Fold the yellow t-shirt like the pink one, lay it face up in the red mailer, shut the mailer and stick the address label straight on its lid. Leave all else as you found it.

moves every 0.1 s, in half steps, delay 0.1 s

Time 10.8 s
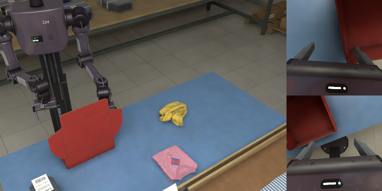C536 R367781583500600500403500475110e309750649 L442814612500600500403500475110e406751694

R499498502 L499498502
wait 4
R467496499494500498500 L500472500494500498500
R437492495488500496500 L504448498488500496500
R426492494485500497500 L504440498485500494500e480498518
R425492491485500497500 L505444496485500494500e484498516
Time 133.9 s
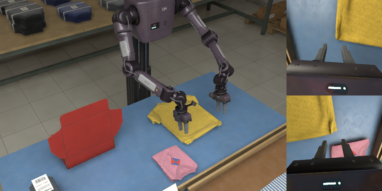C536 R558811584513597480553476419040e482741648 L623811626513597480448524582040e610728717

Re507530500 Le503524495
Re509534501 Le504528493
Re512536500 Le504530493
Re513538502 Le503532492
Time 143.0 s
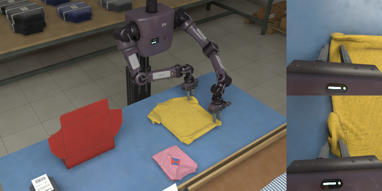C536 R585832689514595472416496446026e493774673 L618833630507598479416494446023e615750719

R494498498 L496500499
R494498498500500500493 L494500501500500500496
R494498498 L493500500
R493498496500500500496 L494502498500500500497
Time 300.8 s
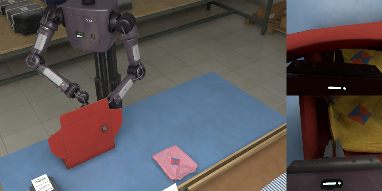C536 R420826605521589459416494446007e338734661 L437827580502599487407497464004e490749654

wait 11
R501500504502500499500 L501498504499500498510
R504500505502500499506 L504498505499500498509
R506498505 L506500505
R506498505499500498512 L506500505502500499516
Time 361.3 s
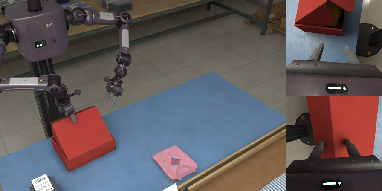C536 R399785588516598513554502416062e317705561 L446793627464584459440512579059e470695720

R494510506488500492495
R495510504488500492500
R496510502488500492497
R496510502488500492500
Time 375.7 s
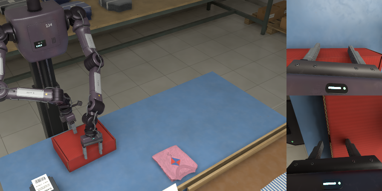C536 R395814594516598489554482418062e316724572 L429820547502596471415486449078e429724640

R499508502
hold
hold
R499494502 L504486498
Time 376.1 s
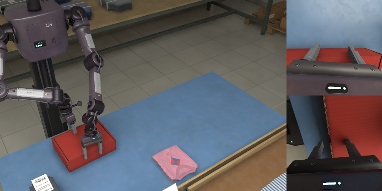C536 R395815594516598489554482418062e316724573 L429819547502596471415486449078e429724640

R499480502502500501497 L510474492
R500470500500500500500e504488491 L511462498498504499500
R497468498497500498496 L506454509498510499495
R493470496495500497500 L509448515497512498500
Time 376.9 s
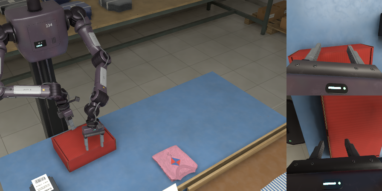C536 R393806592518597485553478418058e313721570 L432804549500595468410487459073e440724647

R486486488491500496500 L512476522495526497500
R483488489492502495500 L516482530495528497500
R483490489492500495496 L517480533493528496497
R483490486490500493500 L518482538493528496500
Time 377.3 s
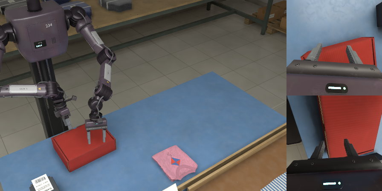C536 R390803589522595479552471420054e309719568 L436798554497594465404489476068e447723653

R481490485490500493500 L520484539495528497500
R479492484491500496500 L521486540495528497500
R480492482491500496497 L520486542493528496496
R480492482492500495500 L522488543493528496500
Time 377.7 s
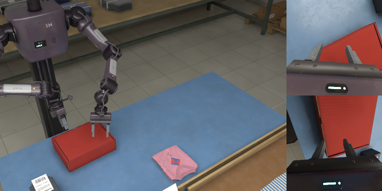C536 R386801586525593472551463422050e303717567 L440795562492592462400491498065e455722663

R479492484490500493500 L520490542495528497500
R478494483490500493500 L519492541495528497500e526482534
R478494483492500495497 L517494540494528494500
R479494481491502496500 L516494537494528494500
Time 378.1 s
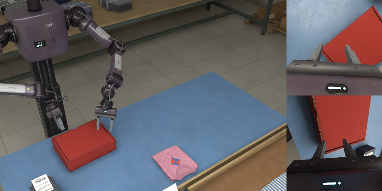C536 R381799581529589466549455425047e296712565 L445793571487591460402495521061e461720673

R479496481489502495500 L515496536495528497500
R479496481488500492500 L515496536495528497500
R479496481490500493496 L514496538493528496500
R477496480489502495500e497468486 L512496536493528496500
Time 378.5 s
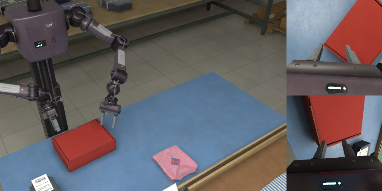C536 R377799577533585459546448429044e291706563 L449792579481590460409500541061e465717680

R478496479489502495500 L512496536495528497500
R479496477490500493500 L510496535495528497500
R479496477490500493497e500478493 L510498535493528496500
R478496476487502494500e498488496 L509498537493528496500
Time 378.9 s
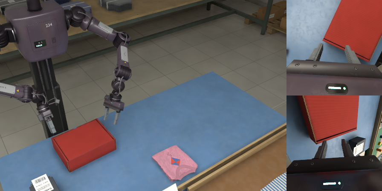C536 R372798572535580452544440433040e291699561 L452792587475588460420505560061e468713687

R476496477487502494500e496494499 L509498537494526494500
R478496476490500493500e494498501 L509498537494528494500
R476498477490500493500e494500501 L509498534495526497500
R485498486e496504502 L505498522498516499500
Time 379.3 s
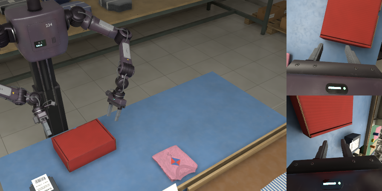C536 R368797566538574445541433438037e290697560 L454791594471588462435511575061e470710693

hold
hold
hold
R483504472490502493497e498510503
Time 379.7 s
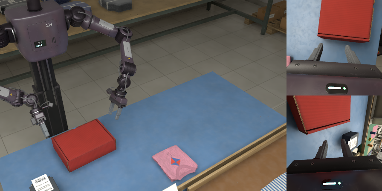C536 R366797564540572443539431439037e290697560 L455791597468588463441512580061e470709694

R469510442480502487495e488524511
R464512431477500485500e479532517
R465510432475500486500e477536521
R472510436475502486500e479542525
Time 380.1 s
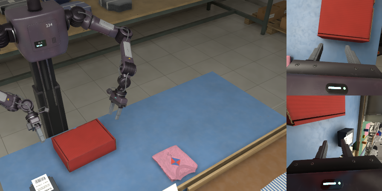C536 R361799554544562435533422448037e287701563 L455791597468588463441512580061e470709694

R479510441477502485496e485544526
R486512445477502485500e498546525
R492514450475500486500e505548525
R496514455480500487500e508544524
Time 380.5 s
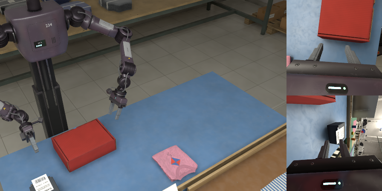C536 R357802540549544425524410463028e284711568 L455791597468588463441512580061e470709694

R501516458485500490500e509540523
R503516459487502491500e512540525
R502518461487500491500e517542525
R503520462487500491500
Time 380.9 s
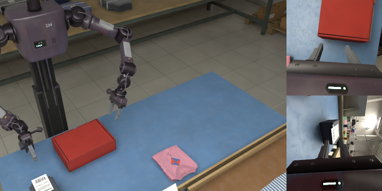C536 R357806530552529420516404475028e286720574 L455791597468588463441512580061e470709694

R506520461487500491500
R510520463487500491500
R510522466487500491500
R511520469488502492500
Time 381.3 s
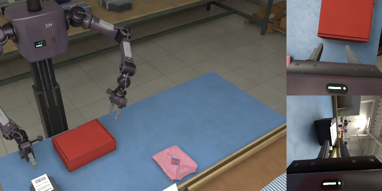C536 R358810521554517418509401486028e293730580 L455791597468588463441512580061e470709694

R511518472490502493500
R508512481491500496500
R503502492
R498498499
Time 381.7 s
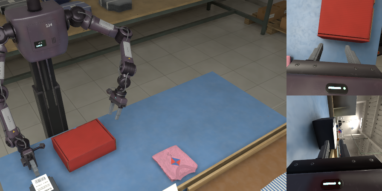C536 R361815515555507417504400494028e305740591 L455791597468588463441512580061e470709694

hold
hold
hold
hold
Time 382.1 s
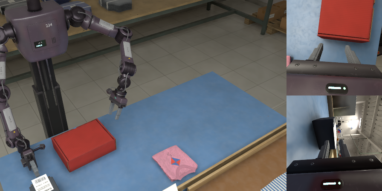C536 R361815514555507417504400494028e305741592 L455791597468588463441512580061e470709694

R498498499
hold
R499498502
hold
hold
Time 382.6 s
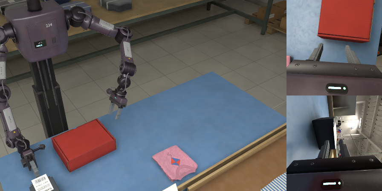C536 R361815514555507417504400494028e306741592 L455791597468588463441512580061e470709694

R499496502 L499498502
Re495498490
R499496502e486498477 L499496502e503508499
Re479500467 Le504514501
Re474502464 Le504520501
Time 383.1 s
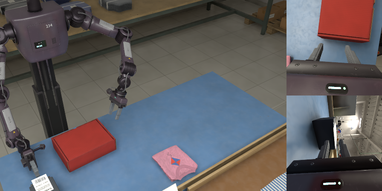C536 R361815514555507416504400494028e304741589 L455791597468588463441512580061e471710694

Re472504465 Le504524501
Re476506470 L499498502e504522501
Re480506475 Le504520501
R499498502e486506481 Le503518499
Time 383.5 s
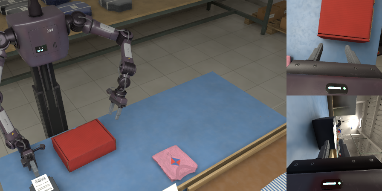C536 R361815514554507416504400494028e298741582 L455791597468588463441512580061e472714695

Re493506488 L499500502
L499500502
hold
hold
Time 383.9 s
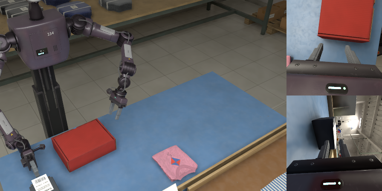C536 R361815514555507416504400494028e295742579 L455791597468588463441512580061e472717696

hold
hold
R505500492499500497497
R512500482498500496496
R516500479497502498500
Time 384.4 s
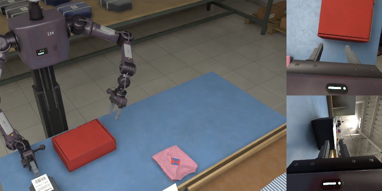C536 R362815512555506416503400495028e296742579 L455791597468588463441512580061e472717695

R516500479497502498500
R515500477497500498500
R511500479497500498500
R507500490
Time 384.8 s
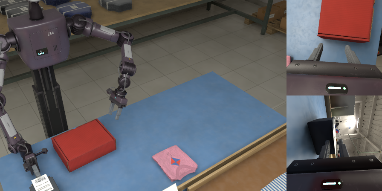C536 R366815507554503416501400497024e301746582 L455791597468588463441512580061e472717695

hold
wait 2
R499496502500500500494
hold
hold
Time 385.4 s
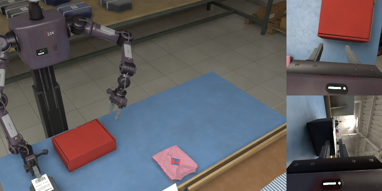C536 R367815506554502416501400498024e303747583 L455791597468588463441512580061e472717696

hold
R497498501498500499495
hold
R499496502500500500496
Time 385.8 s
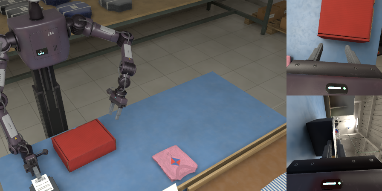C536 R367815506554502416501400498013e303747583 L455791597468588463441512580061e472717695

hold
R499498502500500500497
R499498502
hold
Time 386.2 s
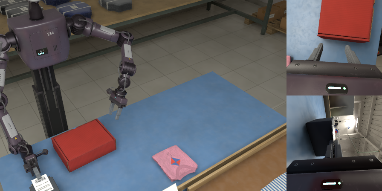C536 R367815506554502416501400498000e303747583 L455791597468588463441512580061e472717695

hold
R499498502498500499500
R499496502
R498494503
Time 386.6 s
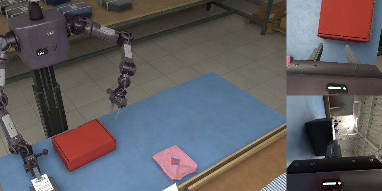C536 R367815506554501416500400499000e304747583 L455791597468588463441512580061e472717695

R498492503
R497492505498500499500
R497492505
R496492507
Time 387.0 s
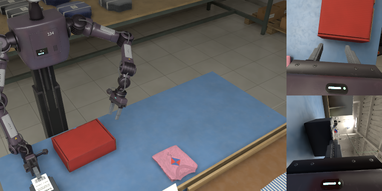C536 R367814506554500416500400500000e303747582 L455791597468588463441512580061e472717696

R494490506
R493492507
R493490510
R492488512
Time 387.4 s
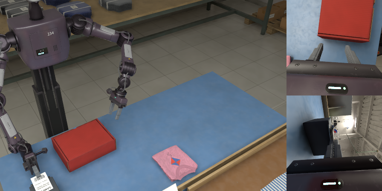C536 R366813507554500416500400500000e301745581 L455791597468588463441512580061e472717696

R491490513
hold
hold
hold
